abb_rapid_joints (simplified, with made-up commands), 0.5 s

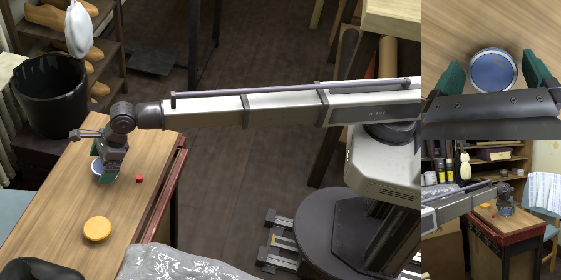R joints -24 191 191 6 -66 164, 824 363 772, 33 25 -91, 62 -79 0, 94. Torso joints 469. Base. Camera 378 1075 1796, 13 -66 -74, -96 -26 6
MoveAbsJ [-23.9,190.7,190.6,6.1,-66.4,164.5], v10, fine, tool0;
g_MoveTo 94.0;
Set_torso [468.9];
Set_base [0.0,0.0,0.0];

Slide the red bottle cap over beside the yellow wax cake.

Set_torso [496.3];
Set_base [-0.1,0.0,0.0];
